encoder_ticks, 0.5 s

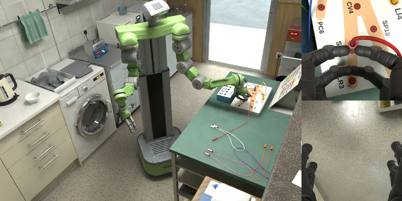R joints 26 -37 94 56 116 154 61, 397 -342 911, -2 3 -100, 87 48 0, 126, tips 18 -74 147, 18 74 147, -18 74 147, -18 -74 147. L joints 36 8 32 77 24 -141 -145, 387 567 882, -23 43 -87, 88 47 0, 6, tips 19 11 131, 18 -11 131, -18 -6 131, -18 6 130. Torso joints 683. Base. Camera 1850 -468 2111, -80 17 -57, 27 96 -9
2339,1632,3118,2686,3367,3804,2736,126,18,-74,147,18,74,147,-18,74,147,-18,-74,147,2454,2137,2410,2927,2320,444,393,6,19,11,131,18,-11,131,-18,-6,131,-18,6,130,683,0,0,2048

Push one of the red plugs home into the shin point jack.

2339,1632,3117,2685,3367,3804,2737,126,18,-74,147,18,74,147,-18,74,147,-18,-74,147,2466,2105,2464,2940,2443,445,505,0,19,5,128,18,-2,126,-18,2,126,-18,-2,126,683,0,0,2048
